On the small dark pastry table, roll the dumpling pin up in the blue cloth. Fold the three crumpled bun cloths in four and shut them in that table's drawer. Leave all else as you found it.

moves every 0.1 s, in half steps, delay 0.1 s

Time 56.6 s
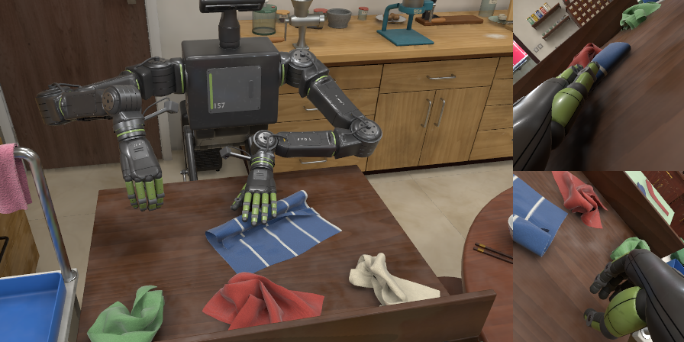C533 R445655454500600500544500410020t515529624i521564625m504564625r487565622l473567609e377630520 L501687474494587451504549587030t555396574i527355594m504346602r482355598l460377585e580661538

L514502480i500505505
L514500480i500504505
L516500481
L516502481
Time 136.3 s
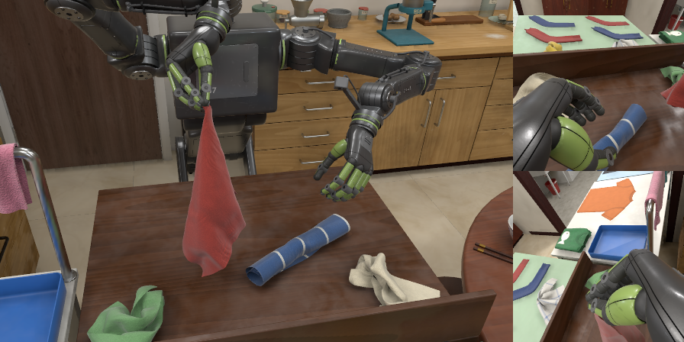C533 R478583428534562429406520473000t515544624i522550626m504549625r487547622l473549610e413552481 L537638447434574487480500598044t515483624i521424625m504424625r487423622l472421609e610612538

hold
hold
hold
hold
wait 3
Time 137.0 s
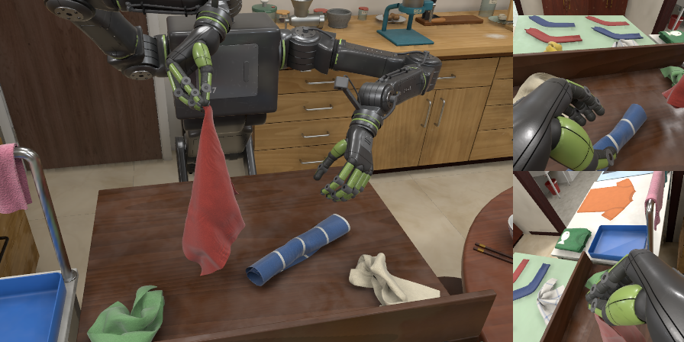C533 R478583428534562429406520473000t515544624i522550626m504549625r487547622l473549610e413552481 L537638447434574487480500598044t515483624i521424625m504424625r487423622l472421609e610612538

hold
hold
hold
hold
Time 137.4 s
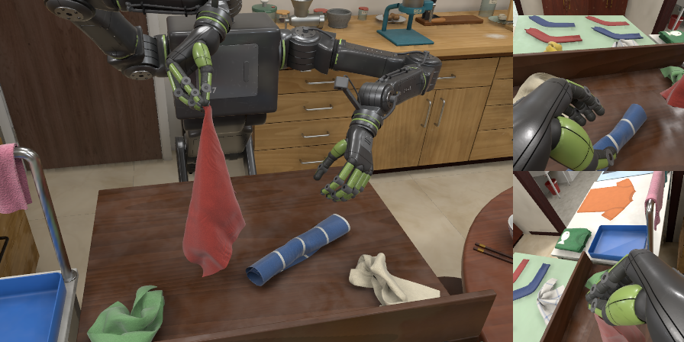C533 R478583428534562429406520473000t515544624i522550626m504549625r487547622l473549610e413552481 L537638447434574487480500598044t515483624i521424625m504424625r487423622l472421609e610612538

hold
hold
hold
hold
